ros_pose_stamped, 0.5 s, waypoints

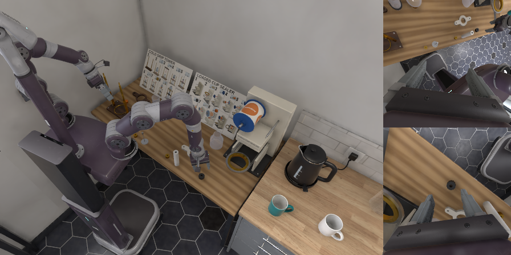R 254 -505 135, 6 -12 -99, -54 83 -14, 62. L 280 45 437, 6 -43 -90, -62 -73 30, 94. Base. Camera -413 -777 1352, 57 28 -77, 44 -90 -1
right_pose: {position: {x: 0.2545, y: -0.5052, z: 0.1353}, orientation: {x: -0.284, y: 0.956, z: -0.068, w: 0.014}}
right_gripper: {position: 0.0624}
left_pose: {position: {x: 0.2796, y: 0.0453, z: 0.4374}, orientation: {x: 0.924, y: -0.312, z: 0.101, w: 0.199}}
left_gripper: {position: 0.0940}
base: {forward: 0.0000, left: 0.0000, turn_left: 0.000}

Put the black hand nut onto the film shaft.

right_pose: {position: {x: 0.2637, y: -0.5024, z: 0.1304}, orientation: {x: -0.257, y: 0.967, z: -0.002, w: 0.000}}
left_pose: {position: {x: 0.2795, y: 0.0455, z: 0.4375}, orientation: {x: 0.924, y: -0.312, z: 0.101, w: 0.199}}
